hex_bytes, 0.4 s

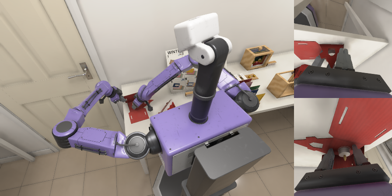R -159 810 676, -40 86 32, -63 0 -78, 56. L -246 772 695, 35 88 30, -27 -21 94, 1. Base. Camera 829, -8 74 67, 99 11 0

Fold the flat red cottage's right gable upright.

8067485C07848E464A6658037FE80A800800800FFF800800800
